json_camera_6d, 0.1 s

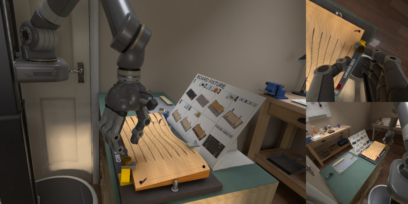R -77 110 525, -9 94 32, -75 15 -65, 35, tips 0 -30 176, 30 28 178, 0 28 178, -30 27 178. Base. Camera 407, 9 -94 -32
{"arm": {"position": [-0.077, 0.110, 0.525], "rotation": [0.661, 0.293, -0.691, -0.746, 0.151, -0.649], "gripper": 0.035, "thumb": [0.000, -0.030, 0.176], "index": [0.030, 0.028, 0.178], "middle": [0.000, 0.028, 0.178], "ring": [-0.030, 0.027, 0.178]}, "base": [0.000, 0.000, 0.000]}

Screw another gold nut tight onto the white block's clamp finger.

{"arm": {"position": [-0.075, 0.093, 0.563], "rotation": [0.819, 0.249, -0.518, -0.568, 0.216, -0.794], "gripper": 0.034, "thumb": [0.000, -0.030, 0.176], "index": [0.030, 0.027, 0.178], "middle": [0.000, 0.028, 0.178], "ring": [-0.030, 0.027, 0.178]}, "base": [0.000, 0.000, 0.000]}
